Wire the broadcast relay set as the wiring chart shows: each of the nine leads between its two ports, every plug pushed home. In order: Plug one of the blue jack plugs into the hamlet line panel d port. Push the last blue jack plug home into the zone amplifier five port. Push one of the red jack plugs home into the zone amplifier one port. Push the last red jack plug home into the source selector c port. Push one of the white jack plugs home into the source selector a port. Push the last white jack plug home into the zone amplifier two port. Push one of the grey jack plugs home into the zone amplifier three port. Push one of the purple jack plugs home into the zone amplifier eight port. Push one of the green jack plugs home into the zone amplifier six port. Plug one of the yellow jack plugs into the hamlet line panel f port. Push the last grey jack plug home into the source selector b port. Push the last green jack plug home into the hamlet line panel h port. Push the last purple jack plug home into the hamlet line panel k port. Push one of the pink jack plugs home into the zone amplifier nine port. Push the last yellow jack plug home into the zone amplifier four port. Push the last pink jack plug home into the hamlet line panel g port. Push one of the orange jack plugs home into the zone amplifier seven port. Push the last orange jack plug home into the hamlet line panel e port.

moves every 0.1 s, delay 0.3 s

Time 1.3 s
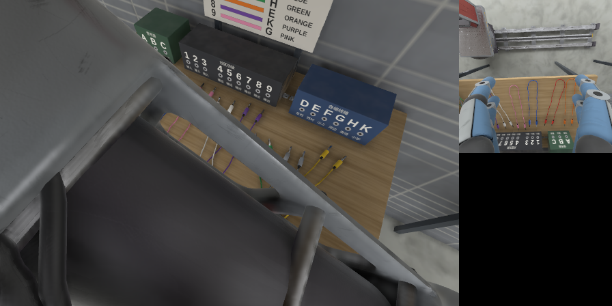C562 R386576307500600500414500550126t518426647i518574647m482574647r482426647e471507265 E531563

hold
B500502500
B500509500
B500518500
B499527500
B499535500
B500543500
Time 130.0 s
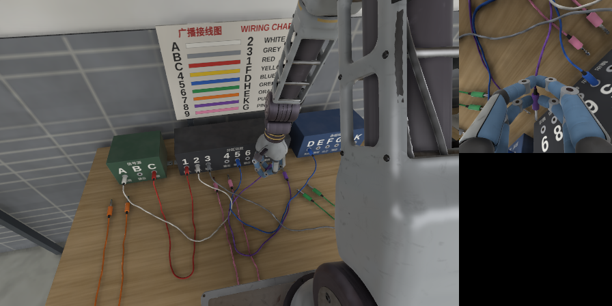C547 R531641363496600496419499559000t519497646i518506647m482511644r482489645e537492325 E490547

R504501501500483500500
R504500501500482500500
R504501501500482500500
R504501501500482500500
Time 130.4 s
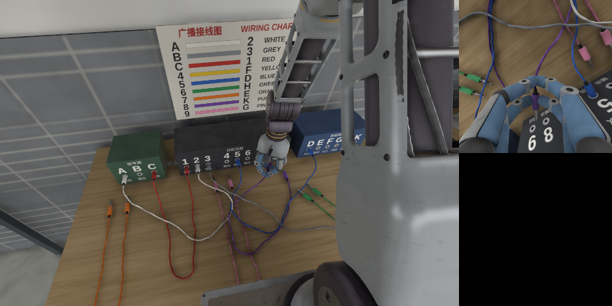C547 R532640363498600494406500535000t519497646i518506647m482511644r482489645e538492326 E490547

R504502502500482500500
R504502502500482500500
R504503503500484499500
R506505505500486499500
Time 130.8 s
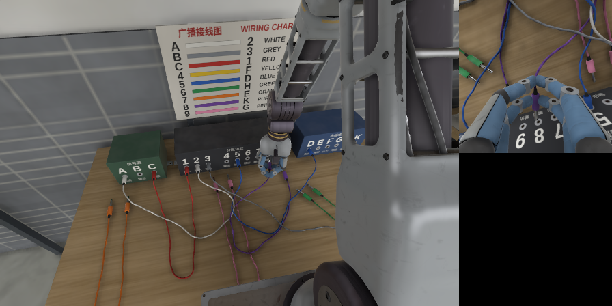C547 R534641363499600494400500509000t519497646i518506647m482511644r482489645e538493326 E490547

R508509507500490500500
R510514510
R508513509
hold
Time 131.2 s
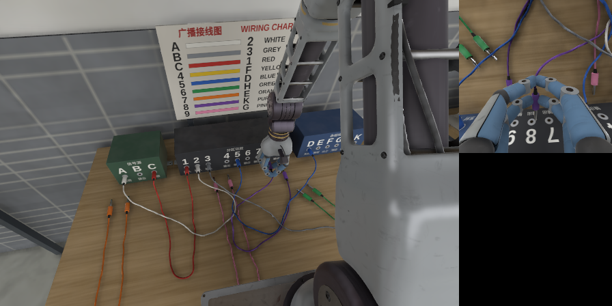C547 R536642365501600494401500485000t519497646i518506647m482511644r482489645e539494328 E490547

hold
hold
R500500501
R500500500502500500500
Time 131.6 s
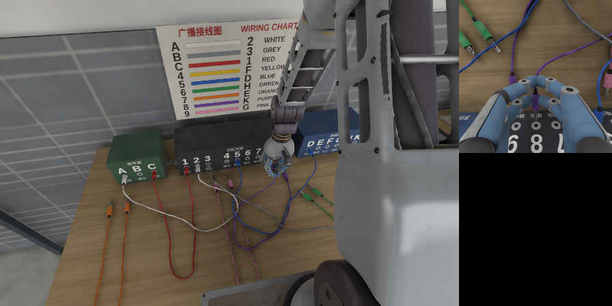C547 R539647368501600493402500481000t519497646i518506647m482511644r482489645e541498332 E490547

R500500499504499501500
R500499499505499501500
R501500501
R500500503
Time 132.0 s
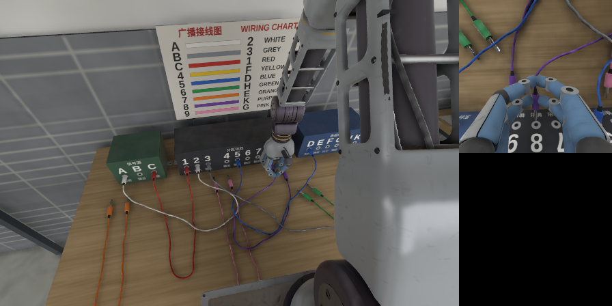C547 R539647368501600496402500481000t519497646i518506647m482511644r482489645e541498332 E490547

R499500505
R498500506
R498500509
R498500511
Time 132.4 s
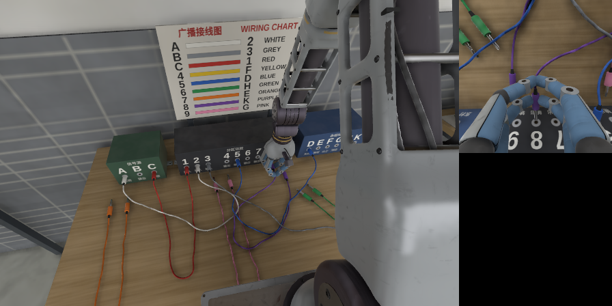C547 R539647369500600499402500481000t519497646i518506647m482511644r482489645e541497331 E490547

R498499513
R498499514
R497498518500500500500
R497499516499500500500
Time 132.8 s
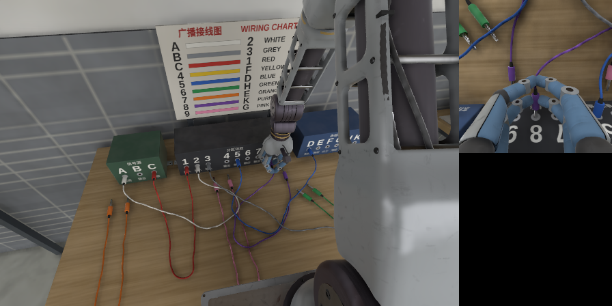C547 R538647373500600499402500481000t519497646i518506647m482511644r482489645e540498332 E490547

R497499516
R498499512
hold
R499499506
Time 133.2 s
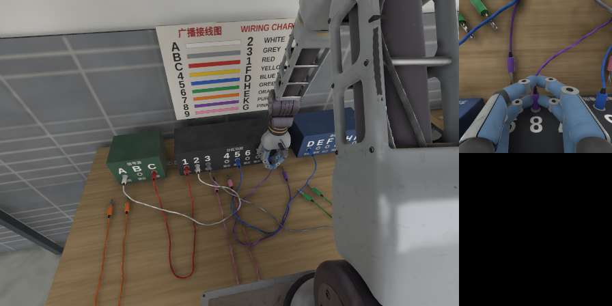C547 R538647378500600497402500481000t519497646i518506647m482511644r482489645e540500334 E490547

R500500501
R500500499
hold
hold
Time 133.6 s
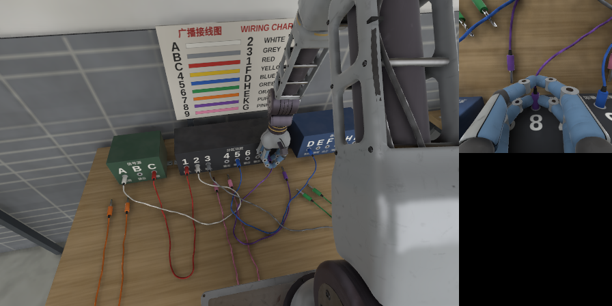C547 R538647378500600497402500481000t519497646i518506647m482511644r482489645e540501335 E490547

R500499500t499530479i500457466m500464475r500538475
Rt500520486i500467477m500472484r500529483
R500498500t500501496i500491493m500491496r500510496
R500497499t500487500i500510499m500506502r500495501
R503490493t499485501i500513500m500508502r500493502
R507482485t499492502i500509502m500502502r500499502
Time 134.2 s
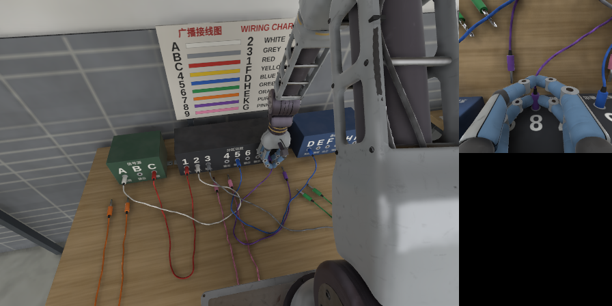C547 R538646378500600498402500481000t519496646i518506647m482511644r482488645e540500334 E490547

R514479477500496500500t500497501i500506501m500503501r500498501
R520481473500492500500t500497500i500505500m500503500r500497500
R525488471499488499500t500493500i500508500m500507500r500493500
R527495471499485499500t500493500i500508500m500508500r500492500
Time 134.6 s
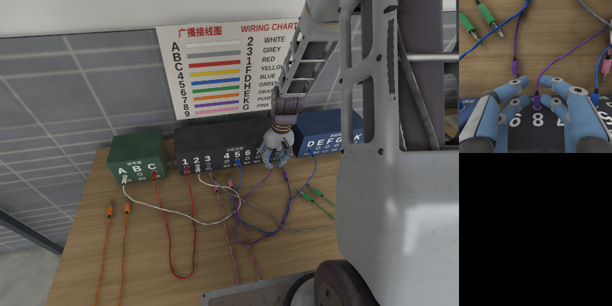C547 R540641374500600498402500480016t518484647i518515647m482516647r482484647e541496330 E490547

R529499472499483499500t500495500
R530500472499483499500m500503500
R529501472498483499500
R529502472498483499500
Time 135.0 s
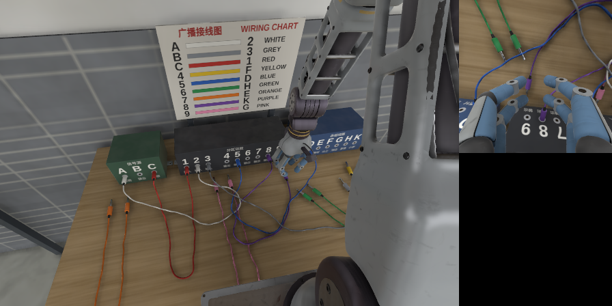C547 R551637361501600498408500462029t518478647i518522647m482522647r482478647e547489322 E490547

R527505474499484499500
R524510477499487499500
R518514483500493500500
R513516488
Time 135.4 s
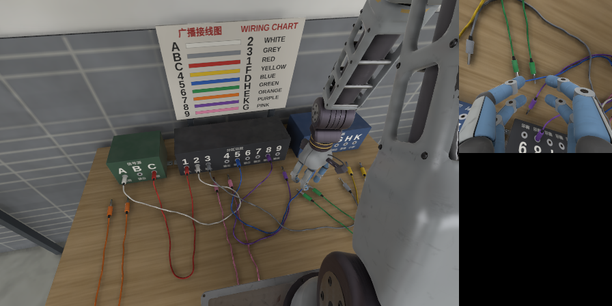C547 R563637349503600497420500440032t518476647i518524647m482524647r482476647e554486318 E490547

R507510493
hold
R500500500500500500500
hold
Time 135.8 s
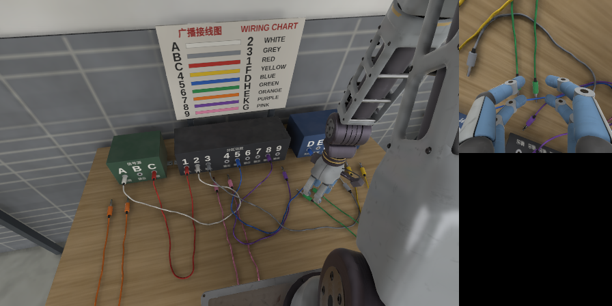C547 R570643342503600497426500433032t518476647i518524647m482524647r482476647e561489319 E490547

hold
R500508500t500502500i500498500m500498500r500502500
R500517501500499501500t500505500i500495500m500495500r500505500
R500523501500499502500t500501500i500498500m500498500r500502500
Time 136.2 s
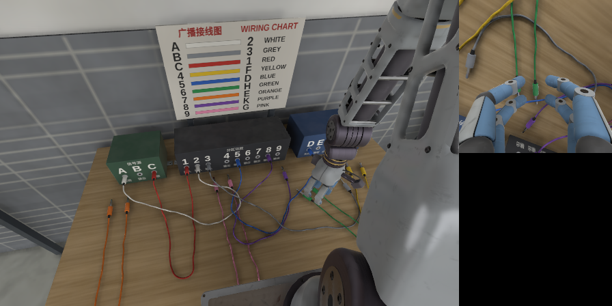C547 R570643342503600497426500432032t518476647i518524647m482524647r482476647e562489320 E490547

R500523501500499502500t500509497i500488496m500487496r500513496
R500522501t500501500i500499500m500499500r500502500
R500518501t500504499i500494498m500494498r500506498
R500510501t500509497i500488496m500488496r500512496
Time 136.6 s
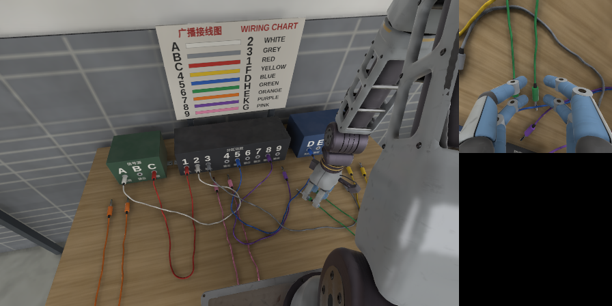C547 R570651343501600497427498432026t518479647i518521647m482521647r482479647e564494325 E490547

R500504500500500501500t500499501i500502501m500503501r500497501
Rt500499501i500502502m500504502r500495502
R500502500500500500500t500499503i500503504
Rm500504502
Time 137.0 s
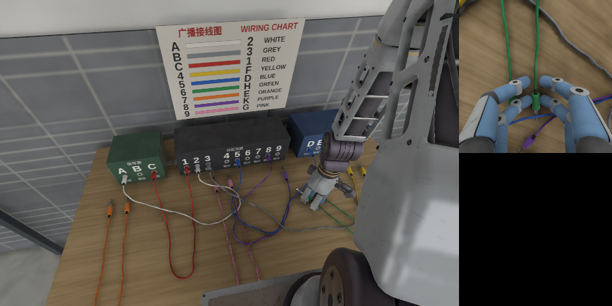C547 R570656343500600497427498431008t518487644i518511643m482513644r482487644e566500331 E490547

Rt500501502i500497501
Rt500504501i500495500
Rt500504500
R499504499t500505500i500495500
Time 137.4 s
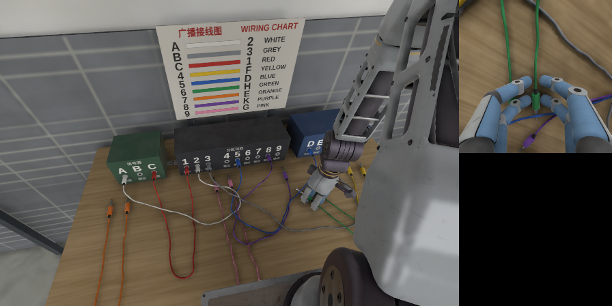C547 R570656343500600497427498432012t518487646i518515647m482516646r482484645e566500331 E490547

Rt500505500i500495500
Rt500505500i500495500
Rt500505500i500495500r500498501
Rt500505500i500494500
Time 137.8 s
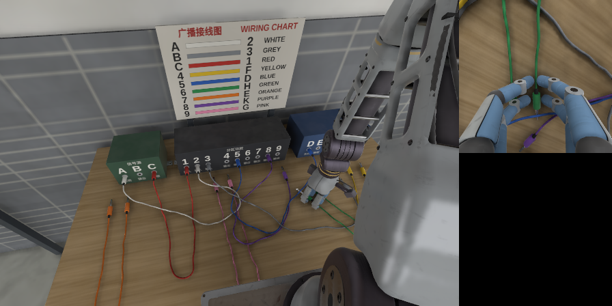C547 R570656343500600497427498431002t518491646i518510647m482517646r482483646e566500331 E490547

Rt500506500
Rt500507499i500493499
Rt500504498i500495498m500498500r500501500
Rt500516492i500478489m500481493r500519493
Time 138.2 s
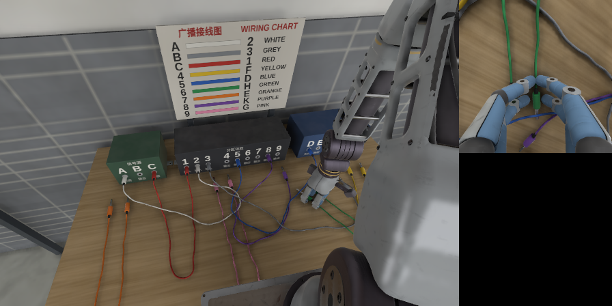C547 R570656343500600497427498431000t518493648i518508648m482518646r482482646e566499330 E490547

Rt500526483i500463475m500465482r500535482
Rt500533477i500454464m500459473r500541473
Rr500537475
Ri500457466m500464475r500536476
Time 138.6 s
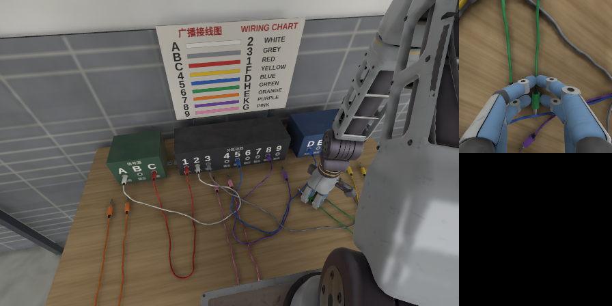C547 R570656343500600497427498431000t518495647i518508648m482512645r482487645e566499330 E490547

hold
hold
R504498495i500457466
R508493490
R511491488
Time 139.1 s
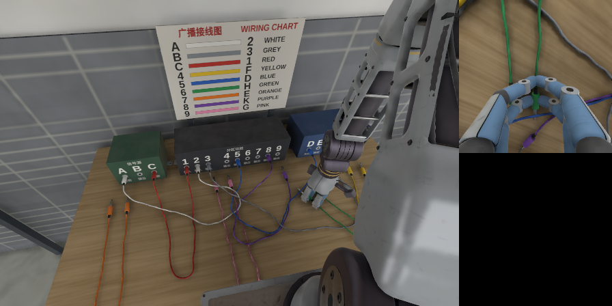C547 R570656343500600497427498431000t518497647i518505647m482510644r482489644e566500331 E490547

R510491489
R505483493
R497472499
R488462506500501500500
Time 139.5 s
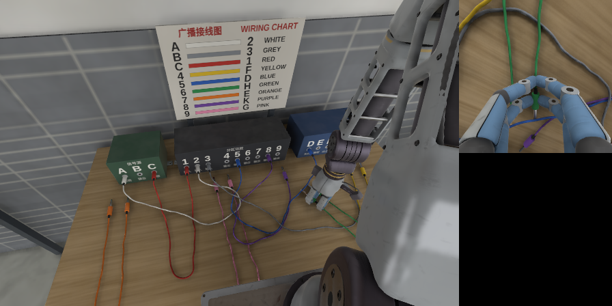C547 R573654340500600497427498431000t518497646i518506647m482510644r482489644e568497327 E490547

R479460509499504500500
R466472514499510499500
R455489520499515499500
R449498523499517499500
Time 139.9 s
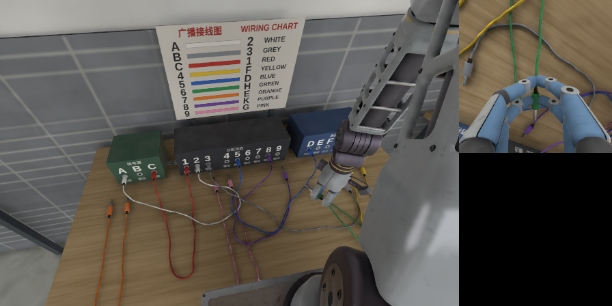C547 R572643339500600497427498432000t518497646i518506647m482510644r482489644e565488318 E490547

R448500522499518499500
R447500522499519500500
R448501523499519500500
R451503522499518500500
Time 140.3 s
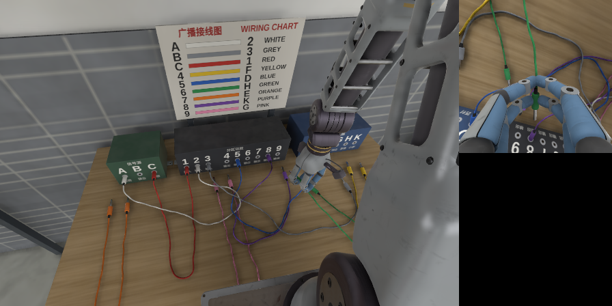C547 R555635347501600496415499447000t518497646i518506647m482510644r482489644e550484315 E490547

R455507521500516499500
R465514519500510500500
R475521517500504501500
R485523513
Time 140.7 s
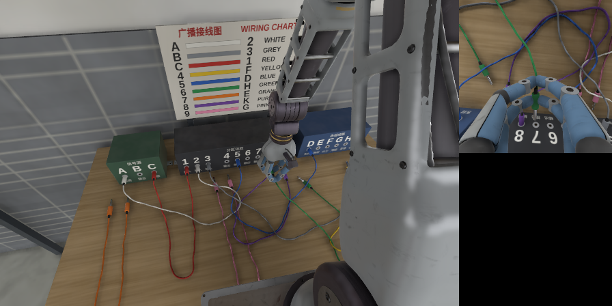C547 R533636356502600493404500472000t518497646i518506647m482510644r482489644e537487320 E490547

R491521510
R496513506
hold
hold
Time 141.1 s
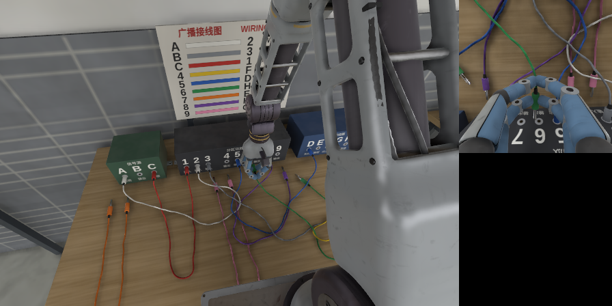C547 R521643363501600493402500481000t518497646i518506647m482510644r482489644e529495328 E490547

hold
hold
hold
hold
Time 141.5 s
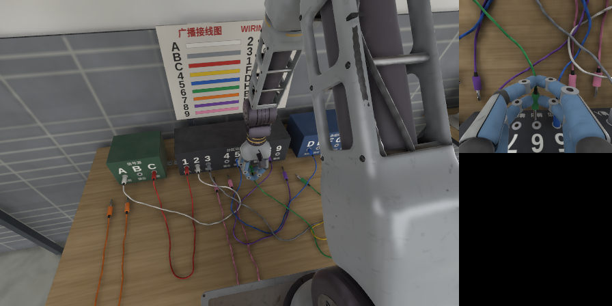C547 R520647364501600493402500481000t518497646i518506647m482510644r482489644e528498330 E490547

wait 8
R499500500502499500500
R498501499504498500500
R498500500503498500500
R499500502
R500500504
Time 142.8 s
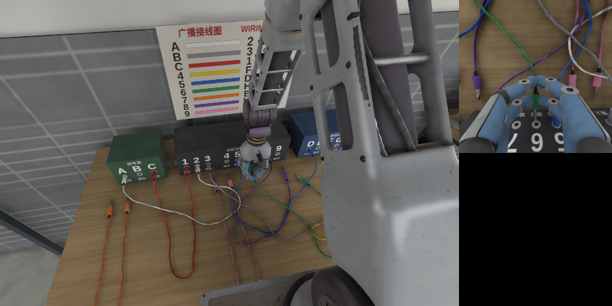C547 R520647364501600495402500480000t518497646i518506647m482510644r482489644e528497330 E490547

R499500505
R499500507
R498500509
R499500512
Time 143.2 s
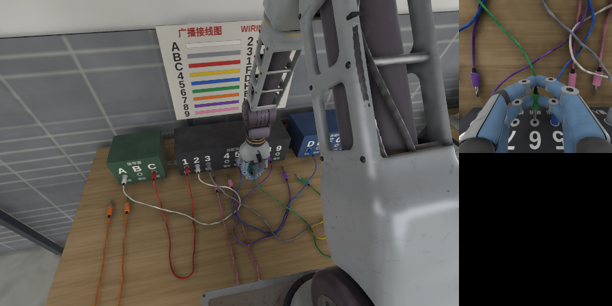C547 R519647366501600497402500479000t518497646i518506647m482510644r482489644e527497330 E490547

R499499514
R498499516
R496499519
R497499517502500501500
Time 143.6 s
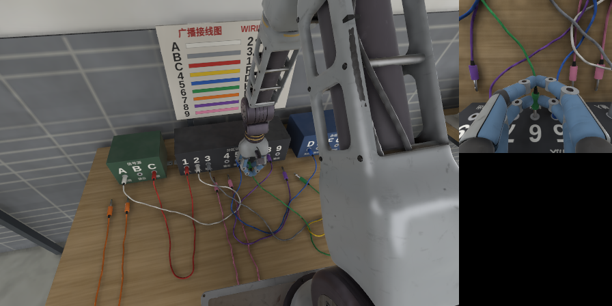C547 R519647369501600497402500479000t518497646i518506647m482510644r482489644e527498331 E490547

R497500516
R498502512t500530479i500458467m500466478r500533479
Rt500531478i500457466m500466477r500534478
R499502506
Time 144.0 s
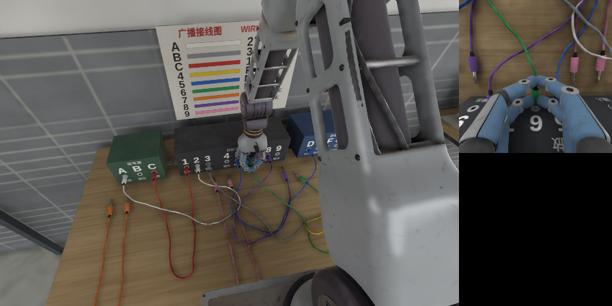C547 R518646374501600497402500479000t518497646i518506647m482509643r482490643e527500333 E490547

R499503501
hold
R500503501
hold
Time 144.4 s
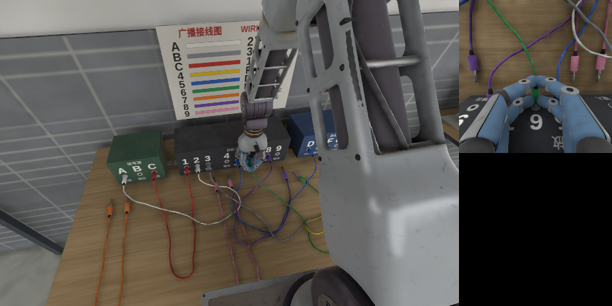C547 R518646374500600497402500479000t519497646i518506647m482509643r482490643e527500333 E490547

hold
R500500500
hold
Rr500534477
hold
R500500500
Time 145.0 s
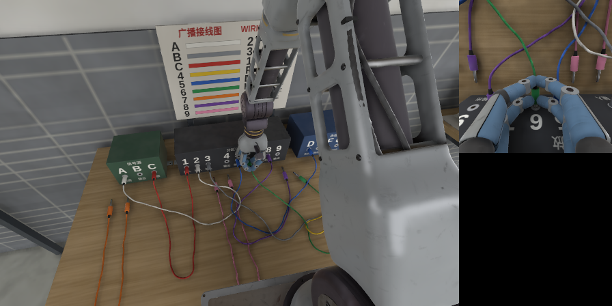C547 R518646374500600498402500479000t519497646i518506647m482509643r482490644e528499332 E490547

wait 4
Rt500526482i500462472m500469481r500530481
Rt500510492i500481488m500485493r500515493
Rt500491499i500505498m500503501r500497501
Rt500486500i500513500m500509503r500492503
Rt500488501i500513501m500511503r500490503
Rm500510503r500490503
Rm500504501r500496501
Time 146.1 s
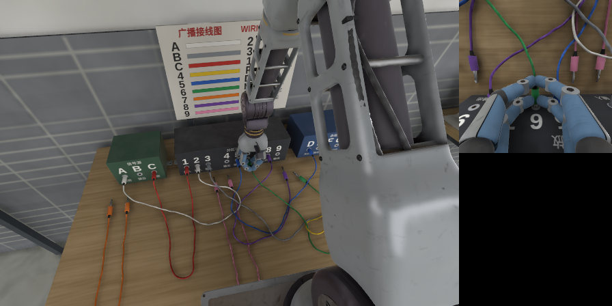C547 R518646374500600498402500479000t519494646i518505645m482509644r482490644e528499332 E490547

Rm500500501r500500501
R500503497503501500500m500498500r500502500
R501507493508503501500
R500507493509503502500
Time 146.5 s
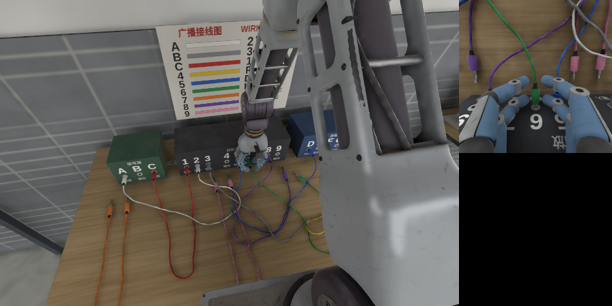C547 R518646374500600498402500479020t519482646i518518646m482520647r482480647e528499332 E490547

R500503496
Rm500501500
Rm500502500
hold
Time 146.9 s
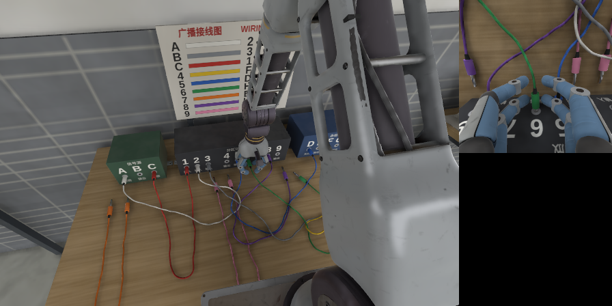C547 R518648372499600507402500482020t519482647i518518647m482517647r482482647e527498331 E490547

Rm500503500
R501500499501499500500m500502500r500502499
R501500499502499500500t500504500i500496500m500498500r500505499
Rt500505500i500495500m500497501r500506500
Rt500505500
Rt500505500i500495500m500496500r500505500
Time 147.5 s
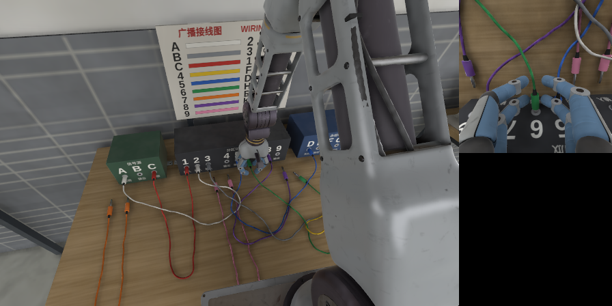C547 R519648372498600508402500481020t519482647i518518647m482517646r482482647e528498331 E490547

Rt500505500i500495500m500495500r500499500
Rt500505500i500495500m500499500
Rt500505500i500495500
Rt500505500i500495500
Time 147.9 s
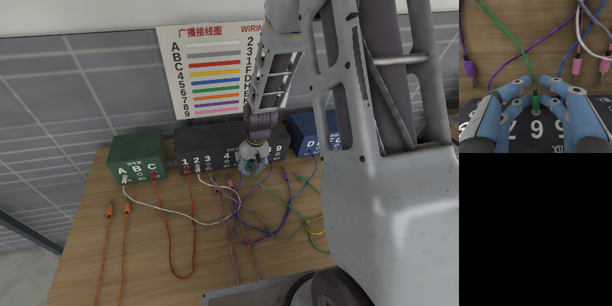C547 R519648371498600509402500481010t519488647i518513647m482514647r482486647e528498330 E490547

Rt500506500i500495500
Rt500507499i500494499
Rt500502499i500492499
Rt500511495i500486494m500487495r500512496
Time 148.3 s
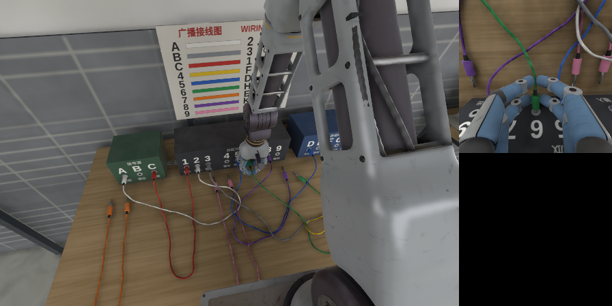C547 R519648371498600509402500481002t519492647i518509647m482514647r482485647e528498330 E490547

Rt500523487i500469482m500471485r500529486
Rt500534478i500458467m500458472r500541473
Rt500536476i500456464m500457469r500542470
R500499501t500535476i500456465
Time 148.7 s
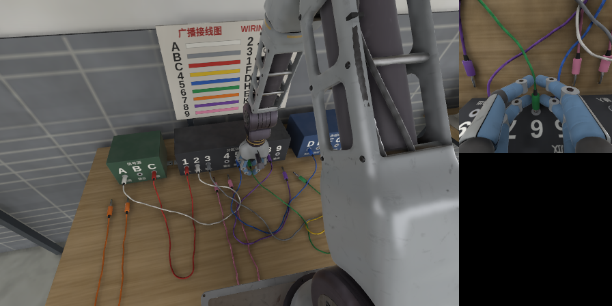C547 R519648371498600509402500481000t519491648i518508648m482513647r482487647e528498330 E490547

Rt499531479i500459468
R500499502m500458470
R499499505t499531478
R498499509
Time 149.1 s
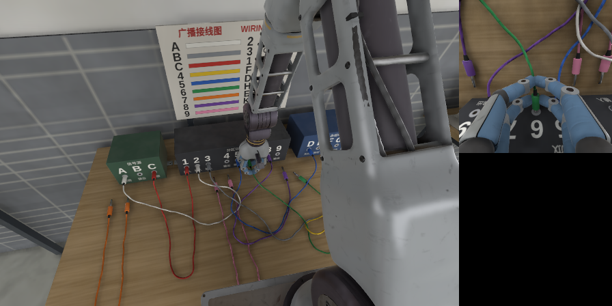C547 R519648371498600509402500481000t519496647i518505646m482511646r482488646e528498330 E490547

R498499512
R497499515
R498499512
hold
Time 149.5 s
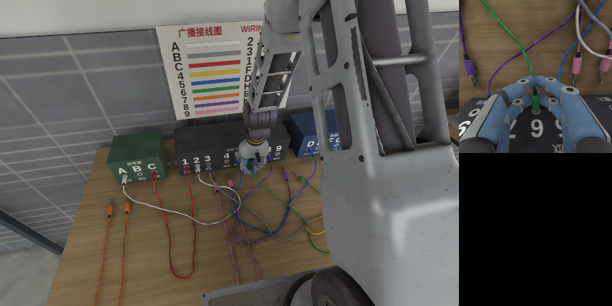C547 R518648373499600508402500481000t519495647i518505646m482511646r482488646e528498331 E490547

R499499505r500541471
R500499501
R500499499
hold
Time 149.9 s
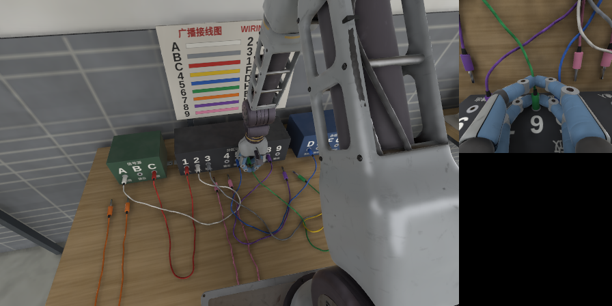C547 R518648374499600508402500481000t519495647i518505646m482511646r482488646e527499332 E490547

hold
Rt500531479i500460469m500459471r500540472
R500498500t500521486i500472481m500469481r500530482
Rt500501496i500495495m500491495r500509495
R501496499t500488499i500511500m500505500r500495500
R504489495t500486500i500514501m500507500r500494500
R509480490t499494501i500511504m500501501r500500501
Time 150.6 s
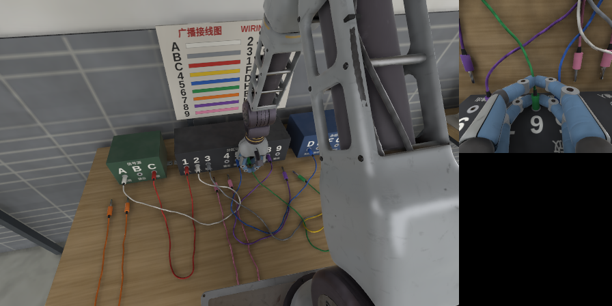C547 R518648374498600509402500481000t519495647i518505646m482511646r482488646e528498331 E490547

R519476486499497499500t500497501i500506502m500502501r500498501
R529478485498494499500t500497500i500504500m500503500r500497500
R539486487497490499500t500493500i500506500m500507500r500493500
R546495491496486498500t500493500i500507500m500507500r500492500
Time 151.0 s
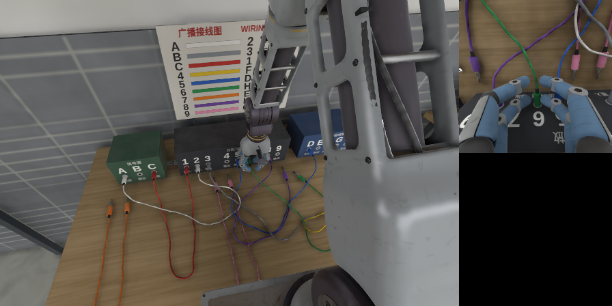C547 R520643372498600509402500481017t519483646i518516646m482516646r482484646e529494327 E490547

R549500493495485497500i500505500
R549499494495485497500
R549500494495485498500
R549501493495485498500
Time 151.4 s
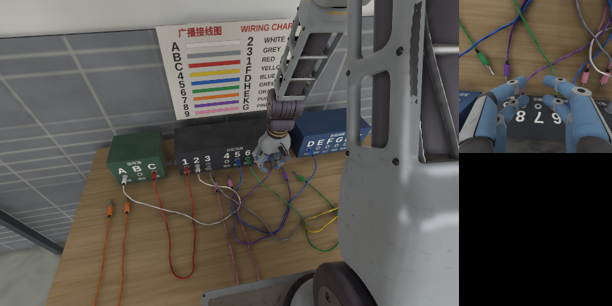C547 R536637367499600505406501467028t518478647i518521647m482521647r482479647e539489322 E490547

R545506493496486497500
R539511494497489498500
R528515497498494499500
R518514498499498499500
